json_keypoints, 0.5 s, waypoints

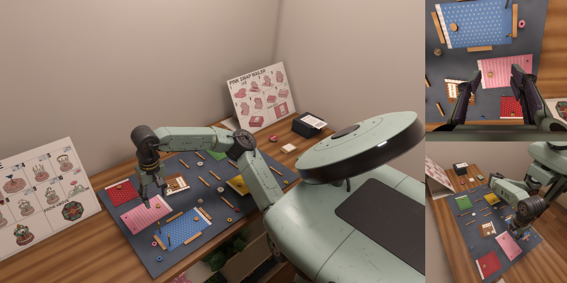R 626 236 937, -1 0 -100, 9 100 0, 57. Base. Camera -26 522 1685, 62 -51 -60, -64 -77 1
{"arm": {"points": [627.2, 236.0, 1056.7, 622.4, 197.3, 936.9, 629.3, 274.0, 936.6]}, "base": [0.0, 0.0, 0.000]}

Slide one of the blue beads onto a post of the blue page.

{"arm": {"points": [807.2, 174.8, 1012.7, 802.8, 152.6, 892.7, 811.7, 197.3, 892.7]}, "base": [-0.1, 0.0, 0.000]}
